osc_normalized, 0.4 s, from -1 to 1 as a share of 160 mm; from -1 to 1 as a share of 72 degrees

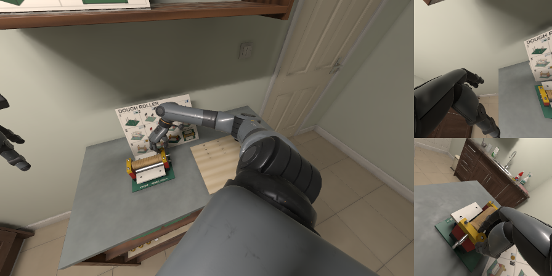R 571 -288 130, 0 1 -100, 27 96 0, 19, tips 17 29 124, 25 66 125, 6 64 124, -13 40 67. L 604 58 431, 0 0 -100, -100 0 0, 96, tips 17 13 122, 29 -106 123, 6 -107 125, -18 -107 121. Base. Head -53 47. Camera 98 -63 711, 41 -54 -73, -80 -61 0

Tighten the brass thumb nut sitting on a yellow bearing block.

[0.000, 0.000, 0.000, 0.000, 0.000, 0.000, 0.99, 0.020, 0.138, -0.067, -0.003, -0.050, -0.030, 0.000, -0.039, -0.032, 0.001, 0.000, -0.019, 0.000, 0.000, 0.000, 0.000, 0.000, 0.000, -1.00, 0.000, 0.000, 0.000, 0.000, 0.000, 0.000, 0.000, 0.000, 0.000, 0.000, 0.000, 0.000, 0.000, 0.000, 0.000, 0.000, 0.000]
